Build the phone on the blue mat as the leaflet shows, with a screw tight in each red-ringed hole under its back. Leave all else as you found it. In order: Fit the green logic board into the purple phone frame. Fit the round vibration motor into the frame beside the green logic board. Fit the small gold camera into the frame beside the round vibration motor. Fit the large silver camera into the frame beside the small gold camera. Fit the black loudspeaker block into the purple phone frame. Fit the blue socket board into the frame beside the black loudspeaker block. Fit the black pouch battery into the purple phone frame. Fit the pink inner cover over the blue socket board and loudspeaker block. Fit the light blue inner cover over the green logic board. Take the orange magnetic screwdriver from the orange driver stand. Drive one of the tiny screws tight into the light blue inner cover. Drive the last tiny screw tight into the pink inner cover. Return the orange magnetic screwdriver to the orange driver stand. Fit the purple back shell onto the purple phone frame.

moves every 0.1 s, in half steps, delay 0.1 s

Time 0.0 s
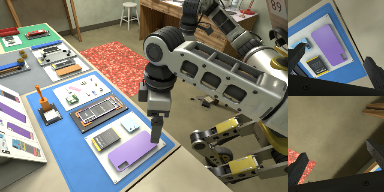C541 R545593417500600500497500400110e581550479 L512589324500600500497500400110e571546284

hold
B502500497
B506500490
B512500481
B518500471
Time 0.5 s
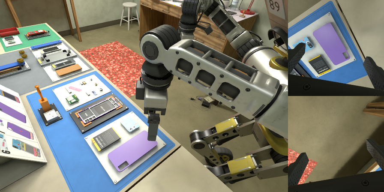C541 R545593419500600500495500400110e581550480 L510589325500600500495500400110e569546285

L498500502 B523499462
R500500502 B528498454
B533498446
L498502502 B537498439
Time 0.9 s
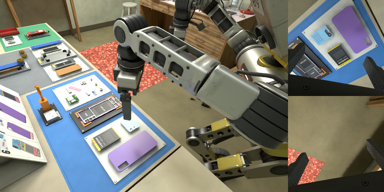C541 R540593432500600500482500402110e583550487 L493589344500600500482500402110e549546295

B540498433
B542497429
B545497425
R500500502 B547497423
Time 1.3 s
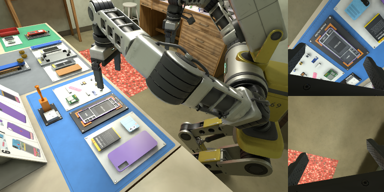C541 R536593454500600500462500408110e590550498 L471589378500600500462500408110e517546317

B548497422
B547496421
B546496422
B545497425
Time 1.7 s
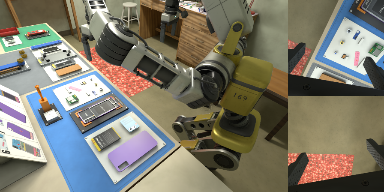C541 R537593479500600500441500420110e599550509 L455589421500600500441500420110e485546351

B543497429
B541497433
B537498438
B533499445
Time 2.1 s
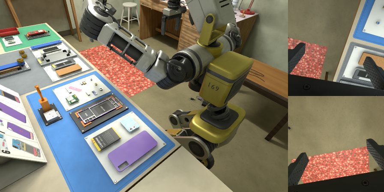C541 R542593499500600500426500433110e611550517 L451589458500600500426500432110e464546388

R500500498 B528499453
B523499461
B518499470
L500498498 B513500479
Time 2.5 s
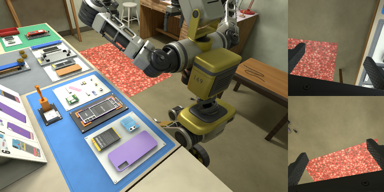C541 R548593514500600500417500444110e619550521 L452589486500600500417500444110e455546415

B507500488
R498500498 L499500496 B502500497
B500500505
B500500512
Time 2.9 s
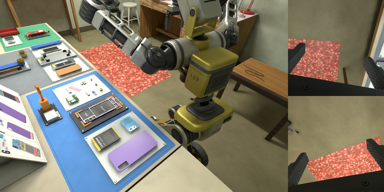C541 R550593517500600500415500448110e622550522 L454589494500600500415500448110e453546423

L498500500 B500500517
B500500522
B501500528
B501500534
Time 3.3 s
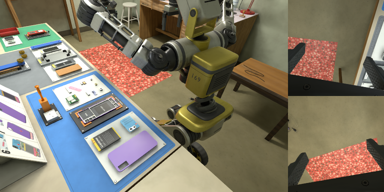C541 R544593516500600500418500443110e616550524 L449589487500600500418500443110e453547417

R498500500 B501500539
L500500498 B501500543
B501500548
B501500554
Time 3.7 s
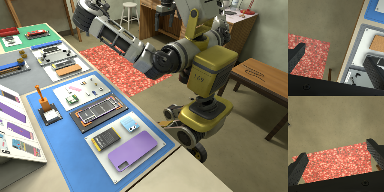C541 R532593513500600500426500433110e603550530 L441589472500600500426500433110e453547404

B501500558
L500500498 B501500562
B500500566
B500500569
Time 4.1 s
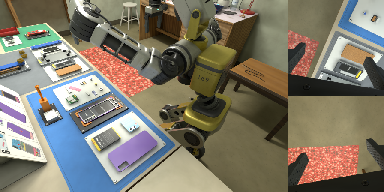C541 R517593506500600500437500422110e582550535 L434589451500600500437500422110e457547384

R500498498 B501500572
B502500575
B502500578
B501500580
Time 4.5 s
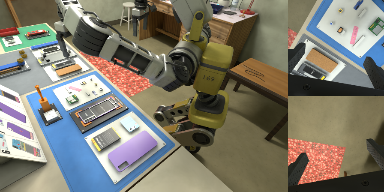C541 R496593491500600500459500409110e556550535 L429589417500600500459500409110e467547361

B501500581
B501501582
B501501583
L500500498 B501500584
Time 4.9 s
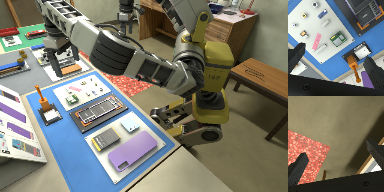C541 R479593471500600500483500401110e526550529 L433589383500600500483500401110e484547339

B501500584
B501500583
B501500582
B501500581
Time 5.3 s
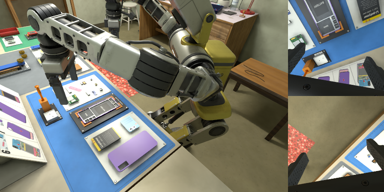C541 R468593448500600500509500400110e498550515 L447589350500600500509500400110e507547320

B501500579
B501500577
B501500575
B501500572
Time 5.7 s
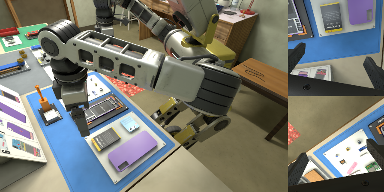C541 R464593426500600500530500405110e476550496 L464589326500600500530500405110e533547309

B501500569
B501500565
B501500561
B501500557
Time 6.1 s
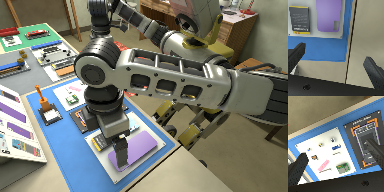C541 R464593404500600500550500413110e461550475 L485589307500600500550500413110e556547305

B501500553
L498500500 B501500548
B501500543
L498500502 B500500538
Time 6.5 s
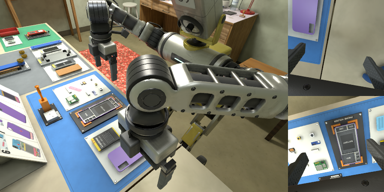C541 R468593386500600500565500424110e453550457 L506589294500600500565500424110e575547305

B500500532
R500500502 B500500527
B501500522
B501500516
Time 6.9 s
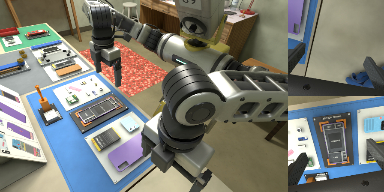C541 R471593377500600500572500430110e449550446 L518589289500600500572500430110e586547307

R498500500 L498500500 B500500509
B500500504
hold
hold
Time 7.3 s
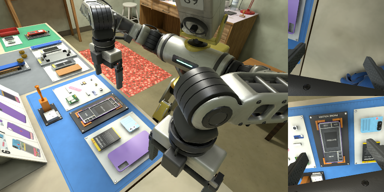C541 R472593375500600500574500432110e448550442 L521589288500600500574500432110e590547307

hold
hold
R482512504500502500490 L504500501
R463524508500502500480 L509500502
R446534513500504500500 L511500506
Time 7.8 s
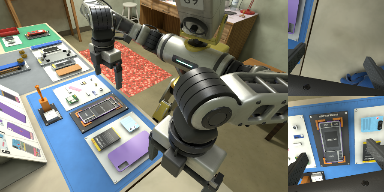C541 R470594375500600500573500432102e448551443 L521589288500600500574500432110e590547307

R434542516500506500489 L516500507
R428546517500506500500 L516500507
R426546517500506500490 L515500505
R428546515500506500500e493524526 L517500505
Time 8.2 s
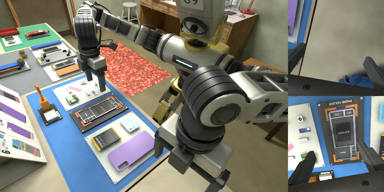C541 R457603378500600500571500429079e444558449 L524589290500600500574500432110e593547307

R428546515500506502491 L518500507
R428544515500506502500 L518500507
R430544516500506500500 L516500507
R436540515500506500500 L515500505
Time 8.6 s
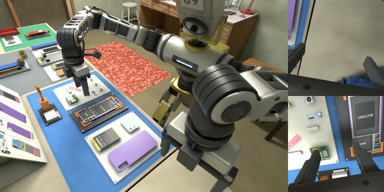C541 R440613382500600500567500426060e443564454 L528589291500600500574500432110e597547307

R447534511 L515500505
R463524508498502502500 L515500505
R475516507500502502500 L513500505
R486512503
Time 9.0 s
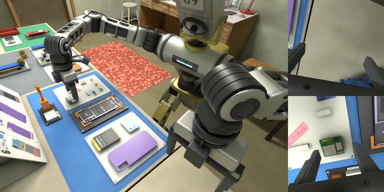C541 R429621384500600500565500424060e442568455 L532589292500600500574500432110e601548307

R496510499 L504500501
hold
R502500500
hold
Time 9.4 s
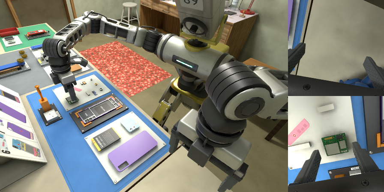C541 R427623385500600500565500424060e441569455 L533589293500600500574500432110e602548307

hold
R498514502
R499528504
R498526502
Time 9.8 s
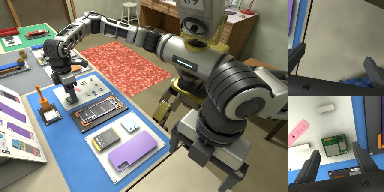C541 R427625385500600500565500424060e441569455 L533589293500600500574500432110e602548307

R500516500
hold
R500502500
R500500500498500500484
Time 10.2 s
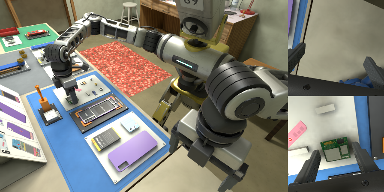C541 R427628385500600500565500424060e441571456 L533589293500600500574500432110e602548307

hold
hold
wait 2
R500496500
R500492500
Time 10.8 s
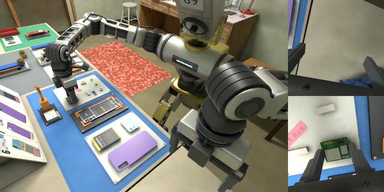C541 R427628385500600500565500424048e441571456 L533589293500600500574500432110e602548307

R500486500
R500484500
R500488500
R500492500
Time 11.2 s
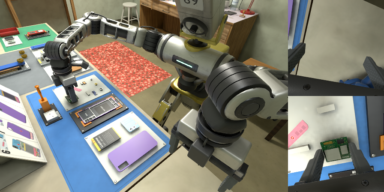C541 R427625385500600499565500424048e441570456 L533589293500600500574500432110e602548307

hold
hold
hold
R517498482e501488484
